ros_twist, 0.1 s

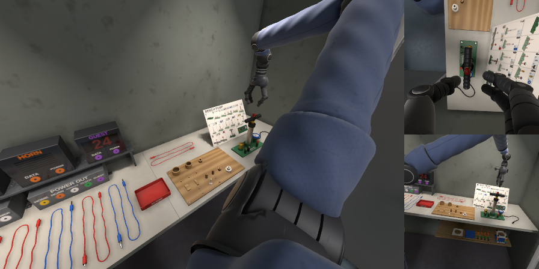R 299 -1033 355, 1 -1 -100, 93 -36 1, 45, tips 0 -35 177, 15 33 178, -15 33 178. Base. Head -57 33. Camera 99 -85 701, 45 -70 -55, -84 -54 0

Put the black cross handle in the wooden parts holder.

twist: {linear: {x: -0.011, y: 0.002, z: -0.051}, angular: {x: 0.00, y: 0.00, z: 0.00}}
gripper: {position: 0.046}
thumb: {thumb_x: 0.000, thumb_y: 0.000, thumb_z: 0.000}
index: {index_x: 0.000, index_y: 0.000, index_z: 0.000}
middle: {middle_x: 0.000, middle_y: 0.000, middle_z: 0.000}
cmd_vel: {linear: {x: 0.000, y: 0.000}, angular: {z: 0.00}}
head: {pan: 0.00, tilt: 0.00}
